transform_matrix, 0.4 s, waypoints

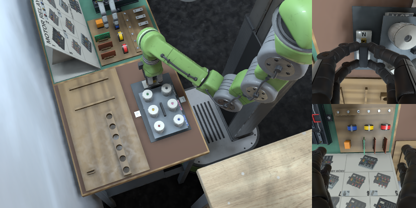R 415 -331 208, 0 0 -100, 0 100 0, 126, tips 18 -74 147, 18 74 147, -18 74 147, -18 -74 147. L 324 -75 61, 0 0 -100, 0 100 0, 9, tips 18 12 146, 18 -14 146, -18 -13 145, -18 12 145. Base. Camera 513 488 1261, -13 -35 -93, -94 33 1
right matrix: -1.000 0.000 0.003 0.415 0.000 1.000 -0.003 -0.331 -0.003 -0.003 -1.000 0.208; gripper: 0.126; thumb: 0.018 -0.074 0.147; index: 0.018 0.074 0.147; middle: -0.018 0.074 0.147; ring: -0.018 -0.074 0.147
left matrix: -1.000 0.001 -0.001 0.324 0.001 1.000 0.002 -0.075 0.001 0.002 -1.000 0.061; gripper: 0.009; thumb: 0.018 0.012 0.146; index: 0.018 -0.014 0.146; middle: -0.018 -0.013 0.145; ring: -0.018 0.012 0.145
base: 0.000 0.000 0.000

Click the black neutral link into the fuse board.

right matrix: -1.000 0.000 0.003 0.415 0.000 1.000 -0.004 -0.331 -0.003 -0.004 -1.000 0.208
left matrix: -1.000 -0.002 -0.001 0.324 -0.002 1.000 0.001 -0.074 0.001 0.001 -1.000 0.049; gripper: 0.000; thumb: 0.018 -0.011 0.134; index: 0.018 0.020 0.126; middle: -0.018 0.018 0.128; ring: -0.018 -0.018 0.128
